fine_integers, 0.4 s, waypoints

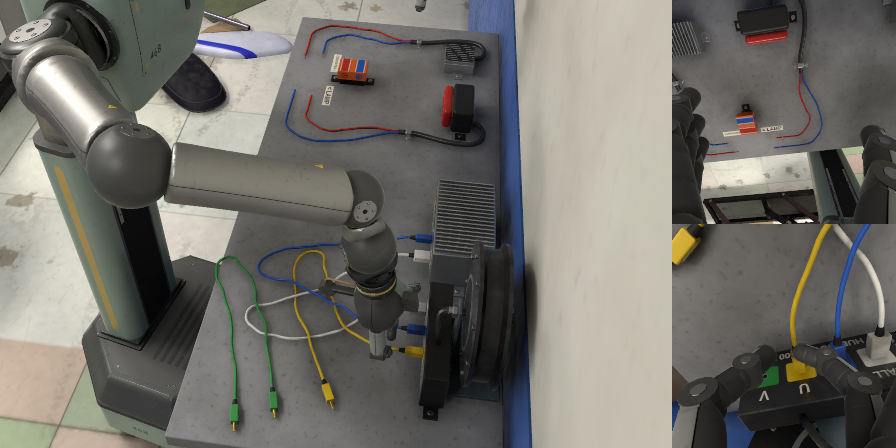R 652 -305 927, 17 6 -98, -7 100 5, 13, tips 0 -16 143, 23 103 128, 0 15 146, -23 104 128. L 519 326 1192, 0 0 -100, 0 -100 0, 126, tips 0 76 145, 23 -74 147, 0 -74 147, -23 -74 147. Base. Camera 797 -948 1899, -23 64 -73, 94 35 1
65235,-30541,92699,-1035,29700,801,1316,0,-1558,14336,2303,10340,12848,0,1528,14563,-2303,10362,12826,51936,32604,119197,31410,4,-37,12610,0,7572,14487,2303,-7407,14654,0,-7407,14654,-2303,-7407,14654,0,0,0

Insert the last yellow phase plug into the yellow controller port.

60907,-33237,92699,6117,29438,-151,2025,0,-1958,14436,2303,10287,12940,0,1828,14663,-2303,10334,12854,51987,32659,119183,31420,7,-18,12610,0,7572,14487,2303,-7407,14654,0,-7407,14654,-2303,-7407,14654,3,3,1
